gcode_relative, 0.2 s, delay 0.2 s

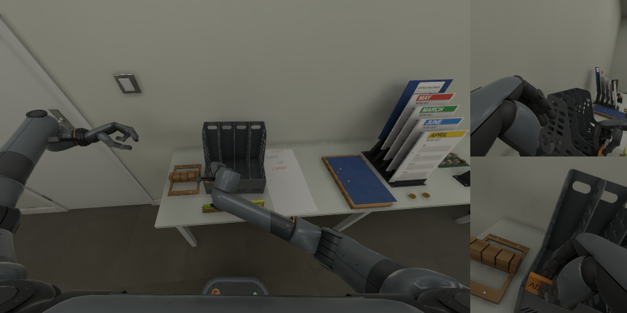R 535 115 146, 7 36 -93, 100 2 8, 6, tips 17 36 124, 25 58 125, 6 58 124, -14 43 57. L 569 406 331, -16 -80 -57, -81 44 -39, 22, tips 16 -27 123, 25 -66 124, 6 -66 125, -13 -40 66. Base. Head 1 48. Camera 129 1 743, 67 1 -74, 1 -100 0

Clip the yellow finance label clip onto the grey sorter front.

T1 G91 G1 X-0.9 Y-1.3 Z21.4 A0.0 B0.0 C0.0 S23.1
T1 M100 (thumb) 0.0 -2.2 0.0
T1 M100 (index) 0.0 1.8 0.0
T1 M100 (middle) 0.0 2.0 0.0
T1 M100 (ring) 0.0 -0.5 2.1
T2 G91 G1 X0.0 Y0.0 Z0.0 A0.0 B0.0 C0.0 S22.2
